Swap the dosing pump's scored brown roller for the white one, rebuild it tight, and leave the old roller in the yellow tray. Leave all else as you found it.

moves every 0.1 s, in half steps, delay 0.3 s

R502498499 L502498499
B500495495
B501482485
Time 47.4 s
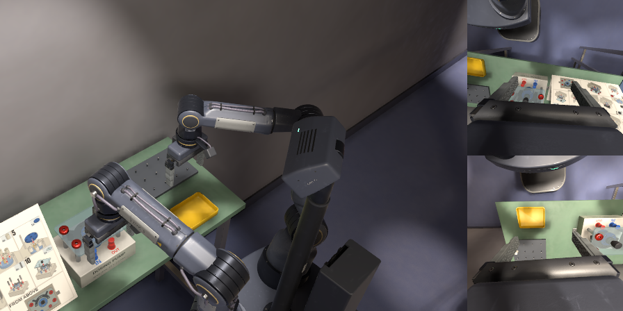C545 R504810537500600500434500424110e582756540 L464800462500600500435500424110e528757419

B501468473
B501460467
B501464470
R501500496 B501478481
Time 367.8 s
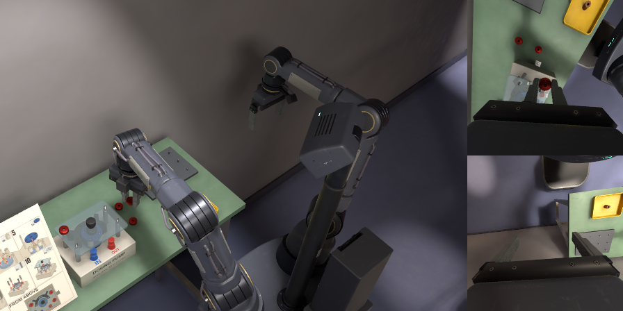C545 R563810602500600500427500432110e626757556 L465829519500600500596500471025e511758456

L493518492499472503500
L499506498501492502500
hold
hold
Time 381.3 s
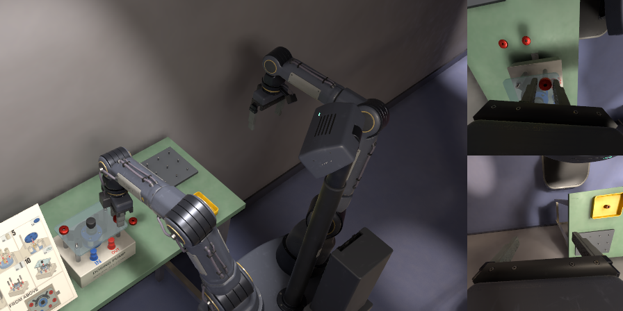C545 R563810602500600500427500432110e626757556 L460838512500600500570500429032e510759455

L502498499500392500468
L501498497500432500500
L499498498500476500500
hold
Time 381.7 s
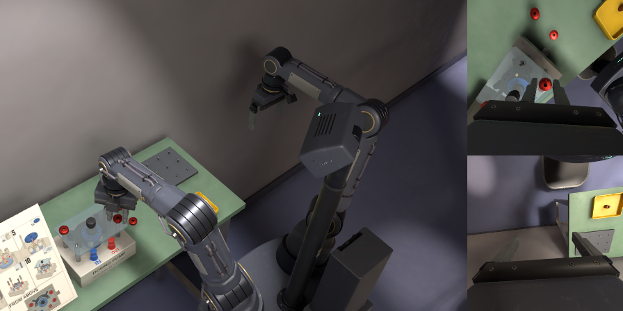C545 R563810602500600500427500432110e626757556 L460838513500600500600500506032e511759456

hold
hold
L500500500501510502500
L500500500501550502500
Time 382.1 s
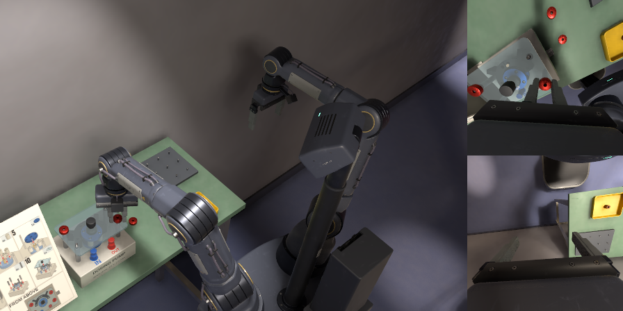C545 R563810602500600500427500432110e626757556 L460838512501600500599500517025e511759456

L500500500500594500500
L499500498500612500500
L500500500502616499500
L500500500502616499500
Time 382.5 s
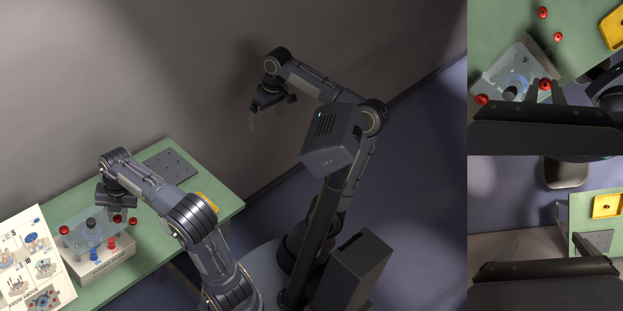C545 R563810602500600500427500432110e626757556 L460838512500600499598500481025e510759456

L500500500501616502500
L499500498501616502500
L499500498502618499500
L499500498502618499500
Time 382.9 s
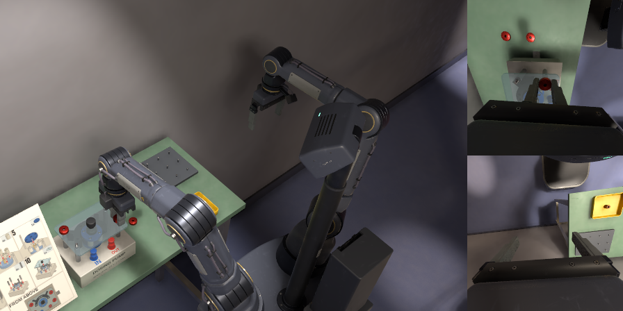C545 R563810602500600500427500432110e626757556 L460838512500600499549499413025e510759456

L499500498503618501500
L499500498503614501500
L499500498501618502500
L499500498500616500500
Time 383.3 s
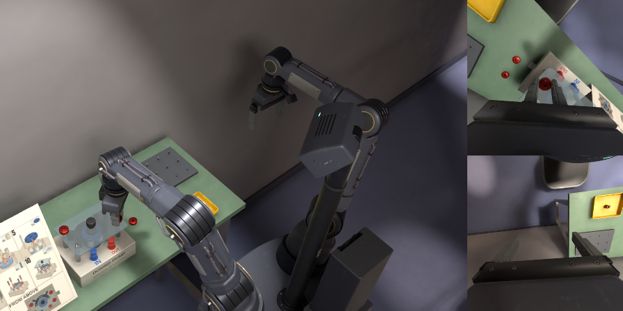C545 R563810602500600500427500432110e626757556 L460838513500600500464500407025e509759455

L499500498500618500500
L499500498502616499500
L499500498502618499500
L499500498503616501500
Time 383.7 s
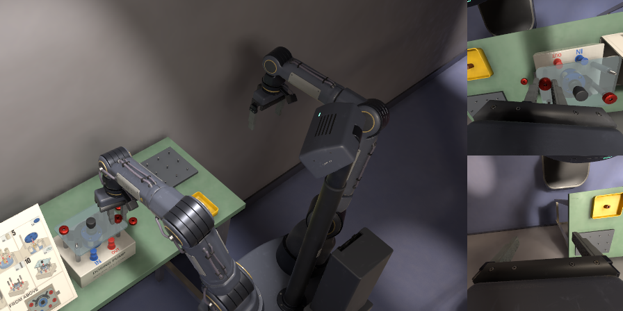C545 R563810602500600500427500432110e626757556 L460838513500600499405500468025e509760455

L499500498501618502500
L499500498501616502500
L499500498501618502500
L499500498501616502500
